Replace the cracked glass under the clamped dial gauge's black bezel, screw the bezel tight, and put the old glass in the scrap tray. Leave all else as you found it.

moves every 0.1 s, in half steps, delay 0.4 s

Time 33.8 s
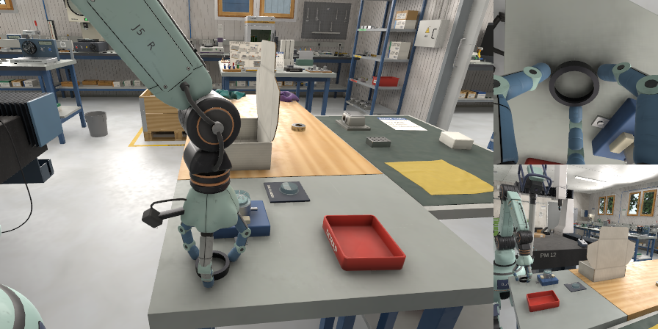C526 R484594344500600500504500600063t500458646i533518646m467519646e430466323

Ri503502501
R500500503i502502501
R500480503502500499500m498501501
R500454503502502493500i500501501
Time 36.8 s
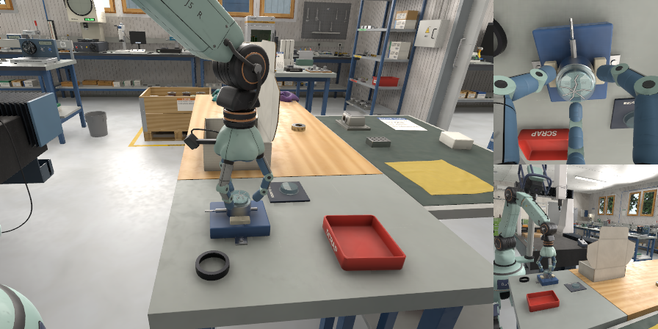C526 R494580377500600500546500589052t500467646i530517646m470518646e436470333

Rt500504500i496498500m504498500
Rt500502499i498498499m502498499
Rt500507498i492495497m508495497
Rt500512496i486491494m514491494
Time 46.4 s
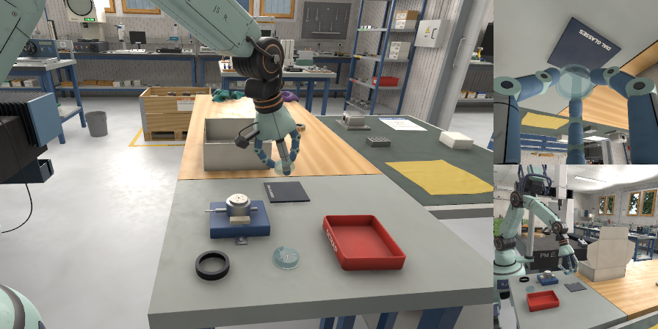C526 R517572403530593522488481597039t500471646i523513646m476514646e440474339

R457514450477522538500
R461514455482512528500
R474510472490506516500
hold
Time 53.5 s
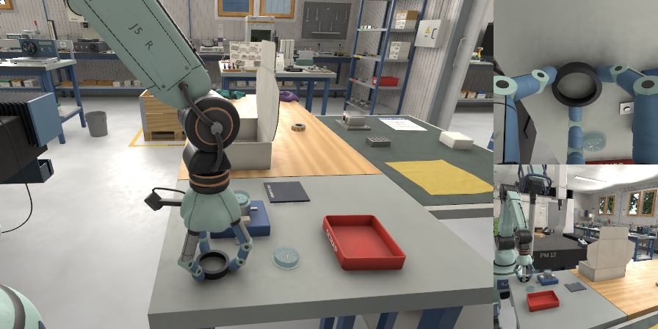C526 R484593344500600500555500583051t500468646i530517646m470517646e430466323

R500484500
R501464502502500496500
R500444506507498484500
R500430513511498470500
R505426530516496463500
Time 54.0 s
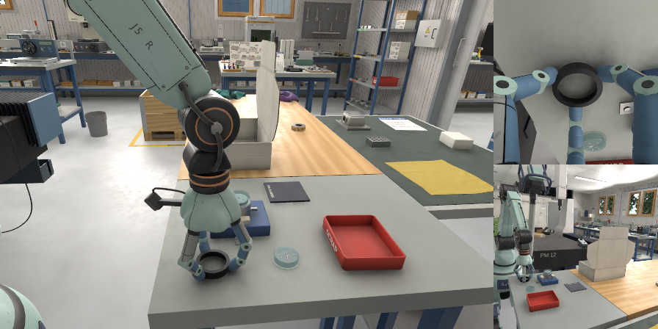C526 R484593344500600500555500583050t500469645i530517646m470517646e430466323

R510432549515494466500
R521448574510490484500
R529468592501490504500i462481479
R531488592490492525500
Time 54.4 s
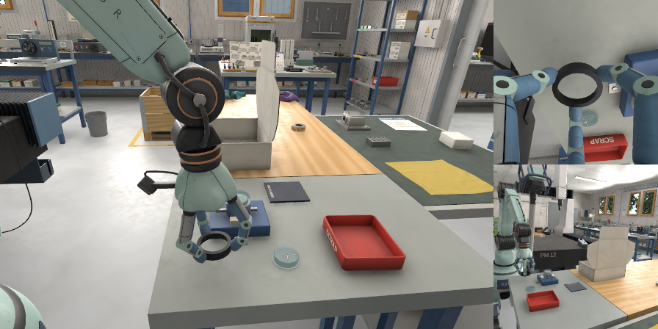C526 R485582345512599504554490584050t500469645i530517646m470517646e417462318

R529502583482494537500
R524512571483496533500
R518516558488498523500
R509510532
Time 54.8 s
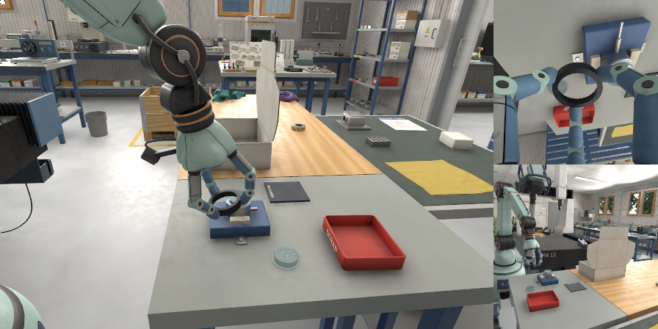C526 R490570363522597511547480586050t500469645i529517646m470517646e418462319

R501504510
R499500498500500500500
hold
Rm538480478
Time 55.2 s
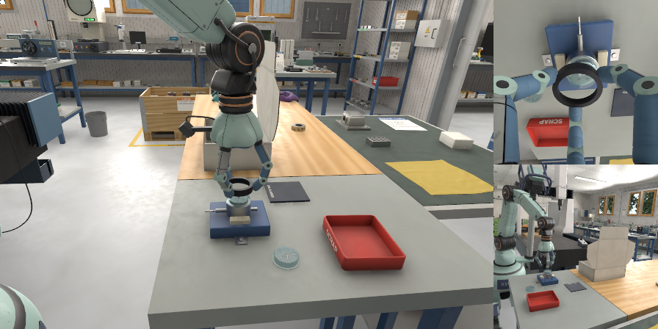C526 R494572375501600500547499588050t500469645i529518646m470517646e432468330

R500502500
R499514498
R497526497
R499526498
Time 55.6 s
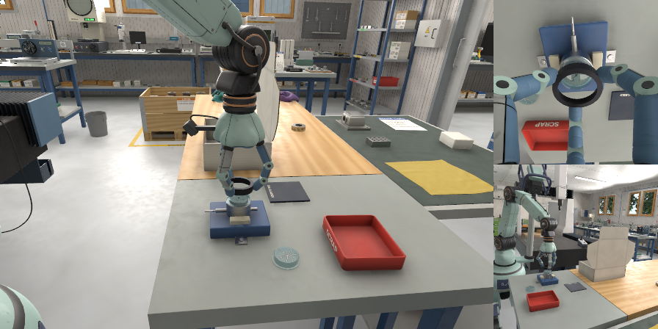C526 R494573377500600500547500589050t500469645i529518646m470517646e433468331

R499520498500494500500
R502514499502466499500
R502508499500436500500
R500504500500422500500
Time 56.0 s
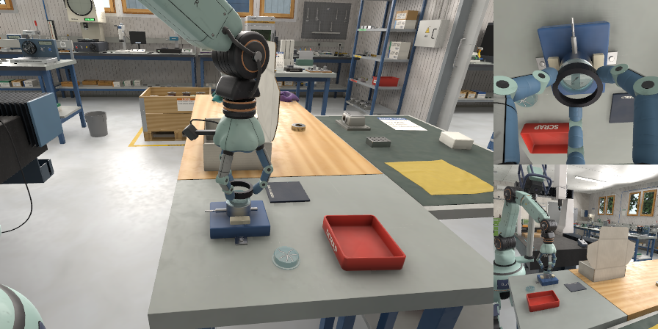C526 R494577376500600500547500589050t500469645i529518646m470517646e434469332

R501502502500418500500
R500500500500418500500t500527488m538481478
R500500500500420500500
R502502499500420500500
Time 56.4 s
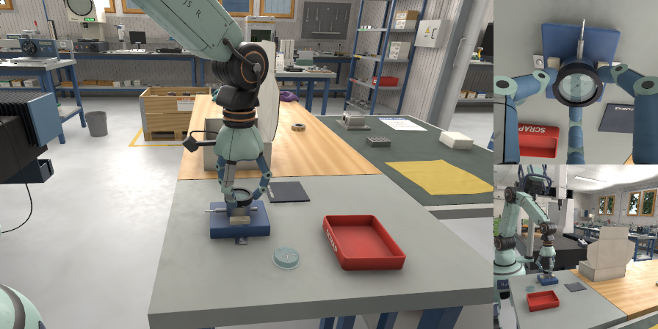C526 R494579376500600500516500599050t500469645i529518646m470517646e435470333

R502502499500418500500
R503502500500418500500
R504502502500418500500
R503502503500418500500
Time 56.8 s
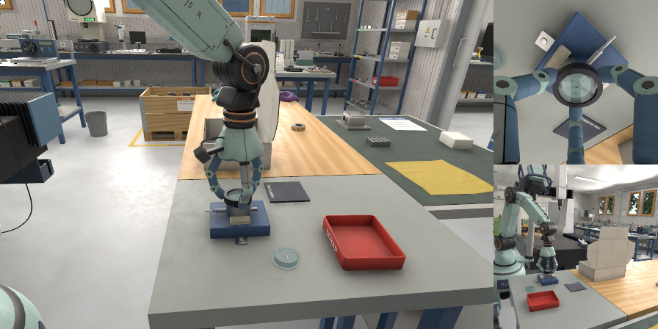C526 R494580376500600500464500593050t500469645i529518646m470517646e435470333

R500502503499418498500
R497502503499420498500
R498502501500420500500
R500502500500418500500
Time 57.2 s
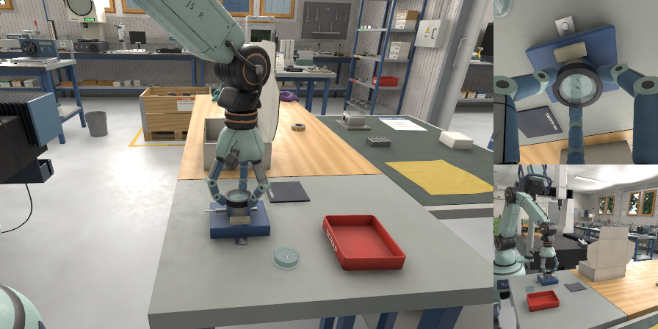C526 R495580376500600500417500555050t500469645i529518646m470517646e436470333

R500502500500424500500
R500502500500454500500
R500500500500484500500
hold
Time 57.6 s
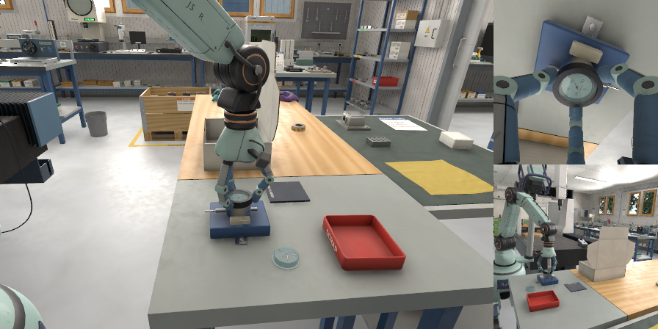C526 R495580377500600500400500497050t500469645i530517646m470517646e436470333

R500500500
hold
R500504500
R500506500500508500500
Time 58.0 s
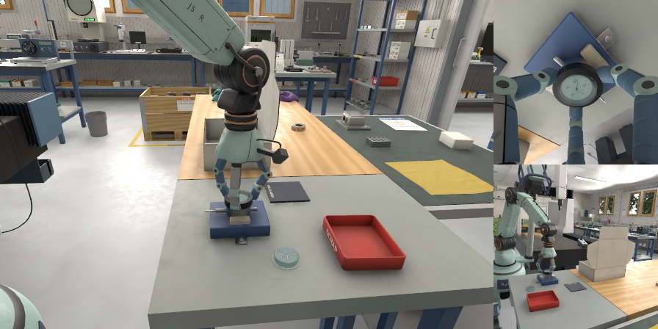C526 R495581377500600500408500462050t500469645i530517646m470517646e436470333

R500504497500546500500
R500500497500586500500
R499500496500606500500i462482479m538482479
R499500496500612500500
R497502497499610498500
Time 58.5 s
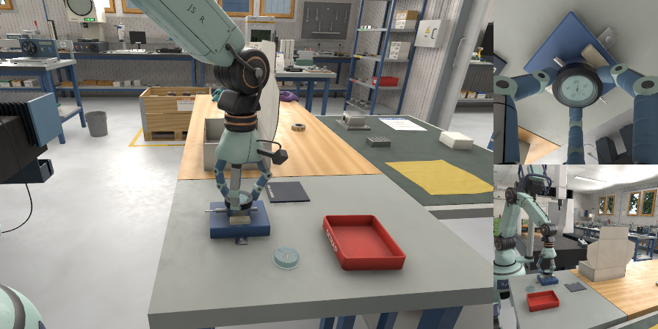C526 R495581377500600500407500464050t500469645i530517646m471517645e437470334

R497502497499608498500
R497500497500610500500
R496500498498610501500
R496502498498610501500i461483479m537480479
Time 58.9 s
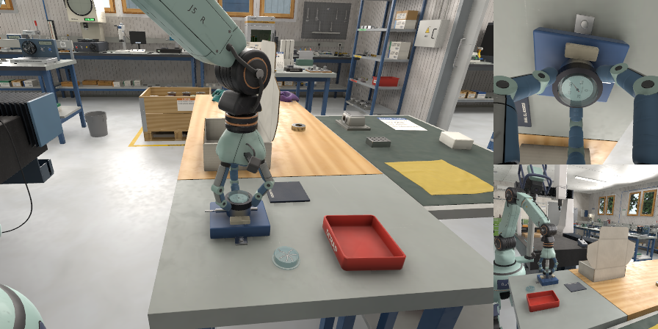C526 R495581377499600501406499535050t500469645i530517646m471518646e437470333

R496500498498610501500
R496500501498610501500
R496502501498610501500
R497500503498610501500
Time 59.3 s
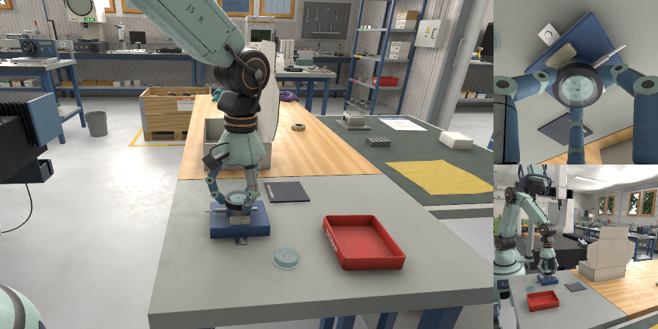C526 R495581376500600501462499592050t500469645i530517646m471518646e436470333

R497500503498610501500
R498500501500610500500
R500500503501610502500
R500500503501612502500
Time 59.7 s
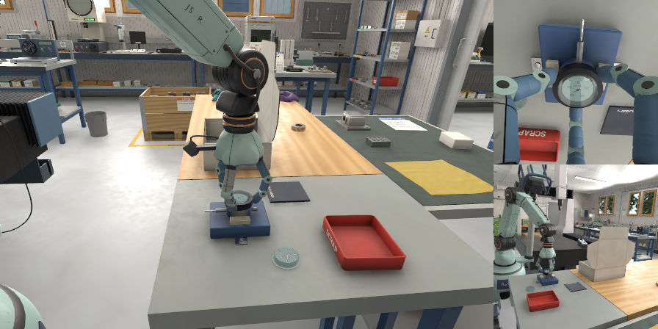C526 R494581376500600501542499591050t500470645i529518646m470517645e436470333

R500502503500610503500
R501500502500610503500
R501500502501608502500
R501502502501608502500
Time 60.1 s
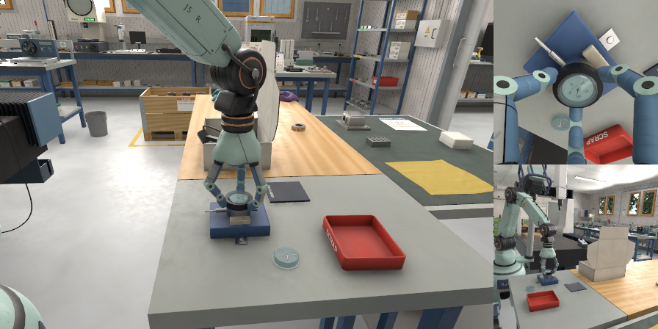C526 R494581377500600500598499521050t500469645i529518646m471517645e436470333

R501500502501612502500
R503500500500610500500
R503500500500610500500
R503500500502610499500
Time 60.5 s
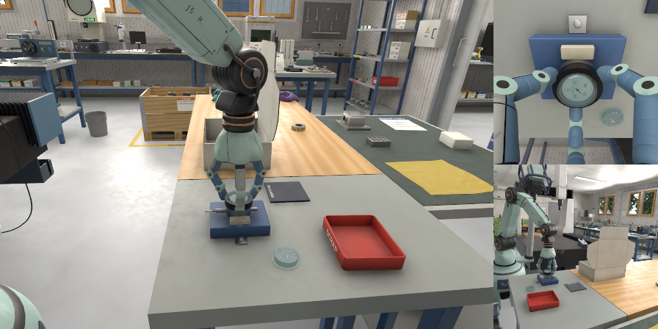C526 R494582377500600500588500452050t500469645i529518646m471517645e436470333

R503500497502610499500t500526488i461482478m538482479
R503500497502610499500
R503500497500602500500
R502500499500564500500
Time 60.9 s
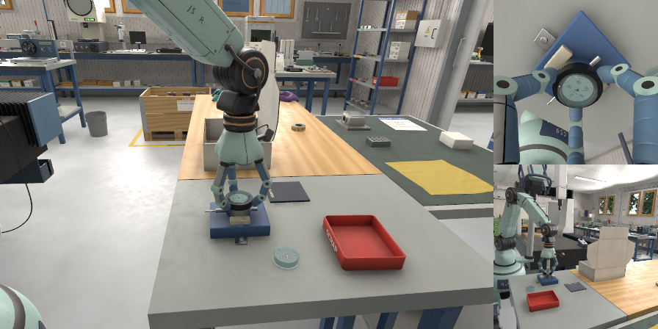C526 R494582377500600499523499403050t500469645i529518646m471517646e437471334

R500500497502522499500
hold
hold
Rt500514495i478490492m521490492
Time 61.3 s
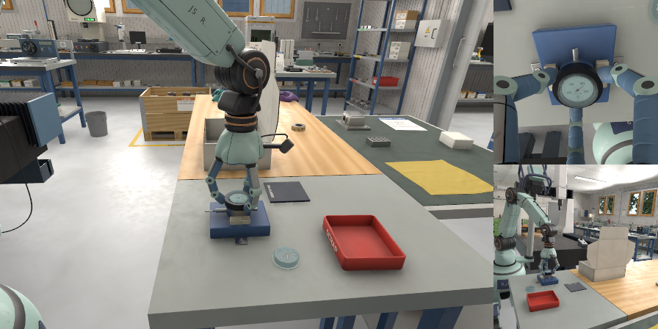C526 R495582377499600499446499416050t500469645i529518646m471517645e437471334

Rt500499500i499500500m501500500
Rt500498500i502501500m499501500
R500502500t500497500i503502500m497502500
Rt500493500i506504500m495503500
Rt500491500m494504500
Rt500494501i503502501m497502501
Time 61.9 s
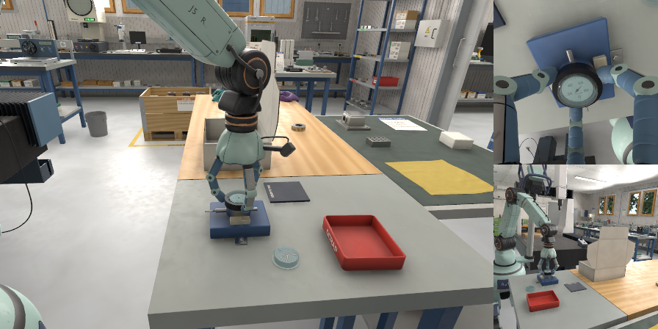C526 R495582377499600500438500421052t500468646i530518646m469518646e437471334

hold
R500500500500476500500
R500500500500432500500
R500500500500402500500
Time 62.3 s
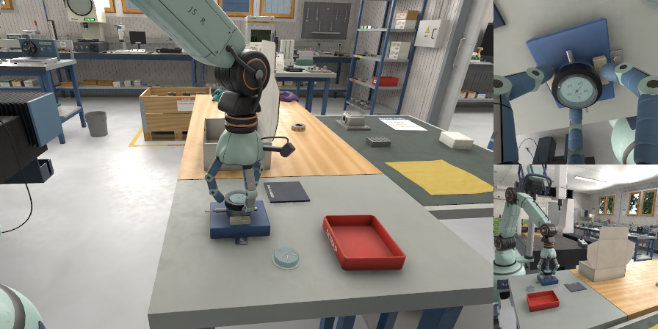C526 R495582377500600500438500421065t500461646i535521646m465521646e437471334

R500500500500392500500
R500500500500390500500
R500500500500390500500
R499500498500390500500
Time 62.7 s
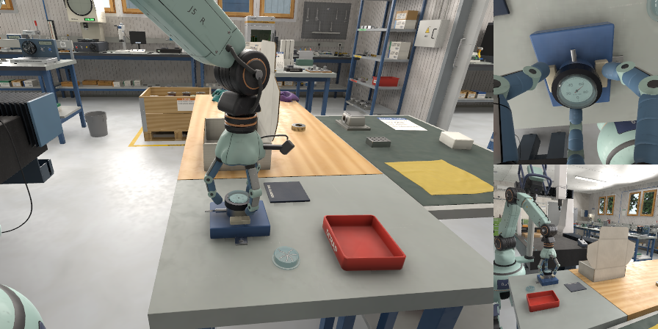C526 R495582377500600500458500409068t500458647i536521647m463521647e437471334

R499500498500388500500
R500500500500388500500
R500500500500390500500
R500500500500390500500
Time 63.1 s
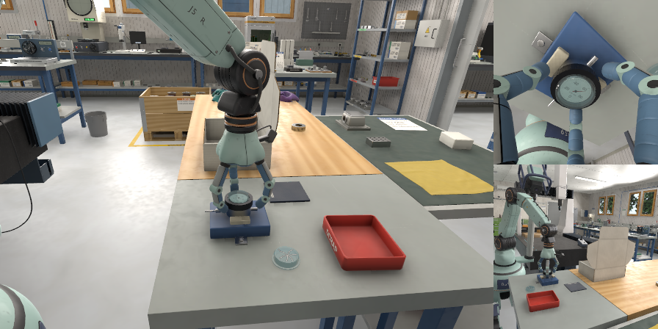C526 R495582377500600500537500407068t500458647i536521647m463521647e437471334

R500500500500390500500
R500500500500390500500
R500500500500390500500
R500500500500390500500
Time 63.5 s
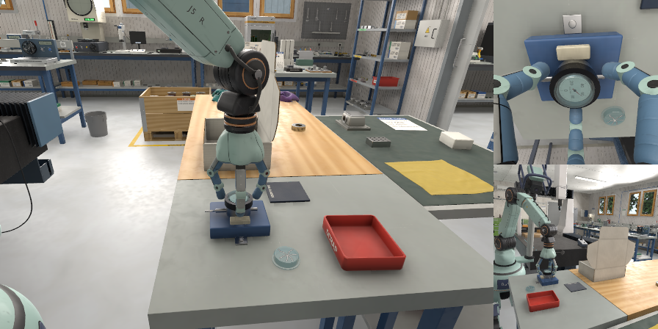C526 R494582377500600500594500466068t500458647i536521647m463521647e437470334

R500500500500392500500
R500500500500392500500
R499500498500390500500
R499500498500388500500
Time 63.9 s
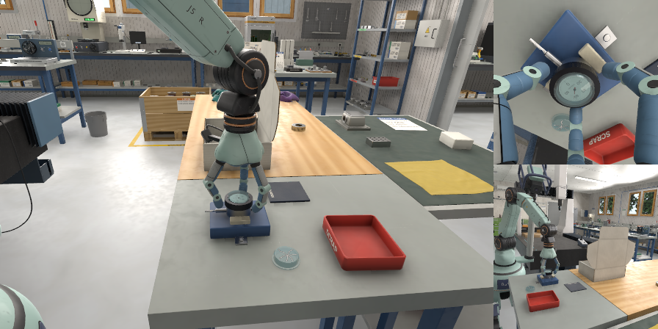C526 R494582377500600500589500546068t500458647i536521647m463521647e436470334

R500500500499390498500
R500500500499390498500
R500500500500390500500
R500500500500390500500
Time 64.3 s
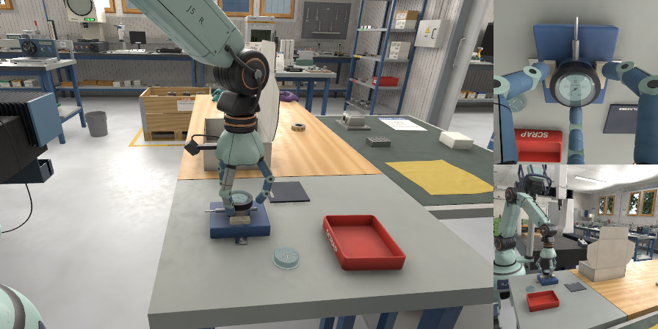C526 R494582377500600500527500596068t500458647i536521647m463521647e436470333

R500500500500390500500
R500500500500388500500
R500500500499390498500
R499500498499390498500
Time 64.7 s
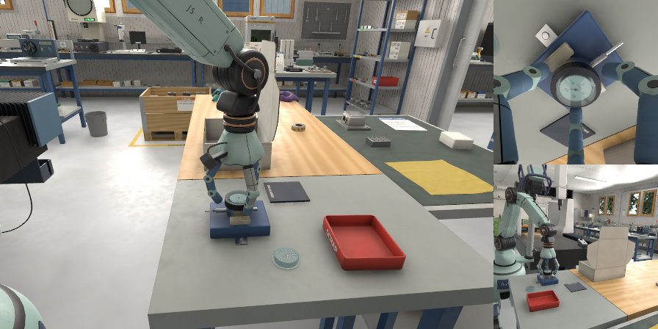C526 R494582377500600500447500585068t500458647i536521647m463521647e436470333

R499500498500390500500
R500500500500414500500
R500500500500458500500
R500500500500490500500
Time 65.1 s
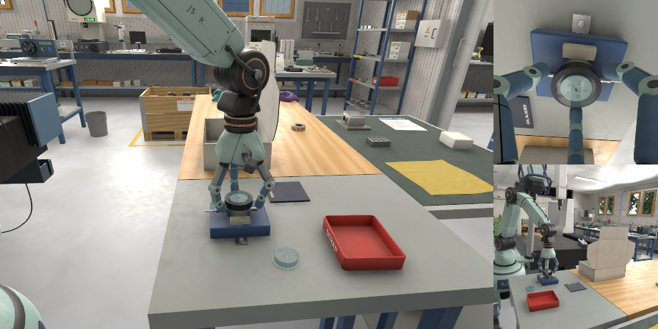C526 R494582377500600500402500519068t500458647i536521647m463521647e436470333

hold
hold
Rt500505500i495497500m504497500
hold
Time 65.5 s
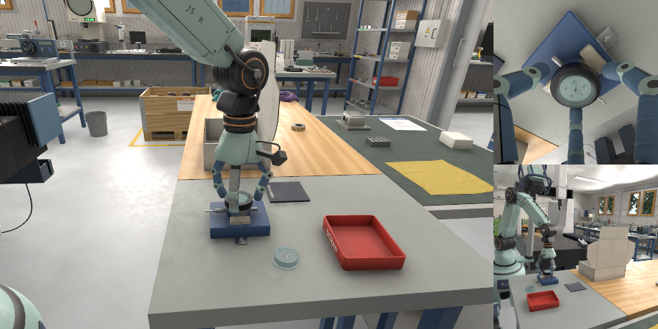C526 R494582377500600500408500461068t500458647i536521647m463521647e436470333

Rt500505500i495497500m505497500
Rt500506500i495497500m505497500
Rt500506500i495497500m505497500
Rt500501500i499499500m505497500
Rt500512496i485491494m515492495
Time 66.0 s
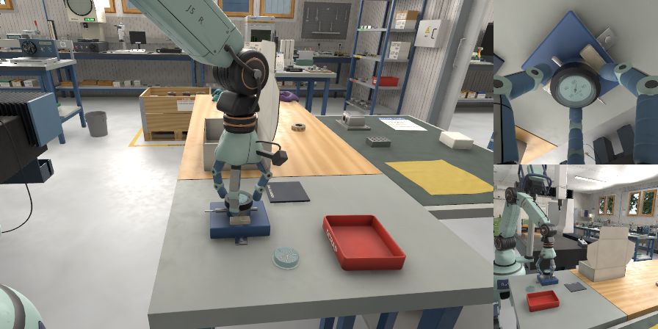C526 R494582377500600500408500460061t500462647i533520647m466520647e436470333

Rt500523490i471483485m528484486
Rt500533485i461478476m538478476
Rt500531486
R500498500500524500500
R500498500500568500500
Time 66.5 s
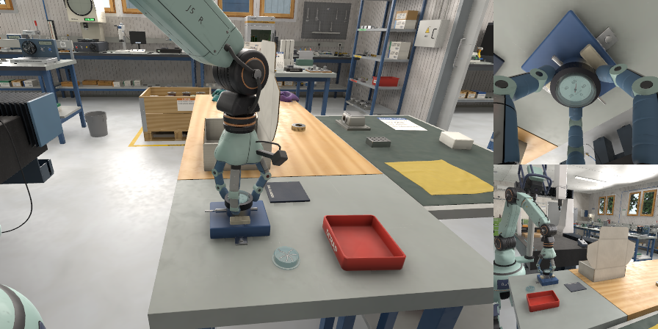C526 R494582377500600500408500461052t500466647i529517647m470517647e436470333

R500498500500600500500
R500498500500608500500
R500498500500610500500
R500498500500612500500
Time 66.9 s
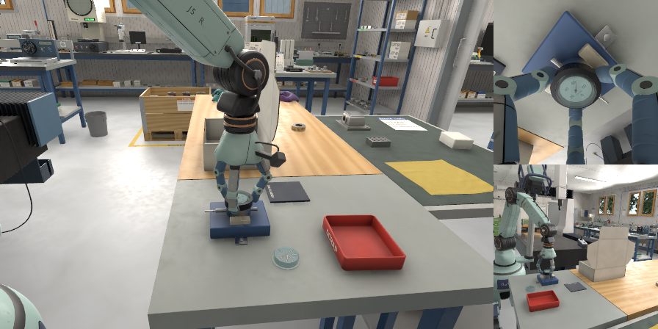C526 R494582377500600500404500474050t500467646i529517646m471517646e437470333

R500498500500612500500
R500500500500612500500
R500500500500612500500
R500498500500610500500
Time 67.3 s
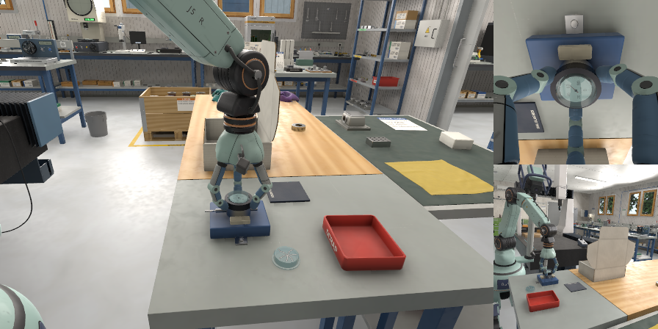C526 R494582377500600500414500551050t500467646i529517646m471517646e437470333

R500498500500610500500
R500498500500610500500
R500498500500610500500
R500500500500610500500
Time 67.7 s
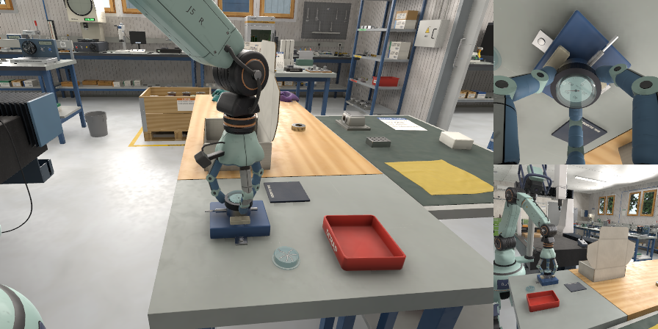C526 R494582377500600500480500598050t500468646i529517646m471517646e437470333

R500498500500610500500
R500498500500612500500
R500500500500612500500
R502498499500610500500
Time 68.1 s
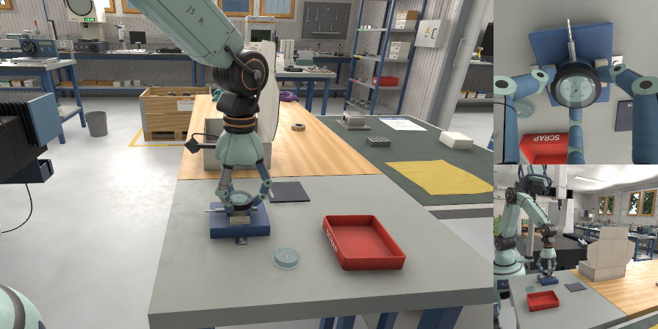C526 R494582377500600500559500581050t500467646i529517646m471517646e436470334

R502498499500610500500
R500500500500612500500
R500498500500612500500
R500498500500610500500
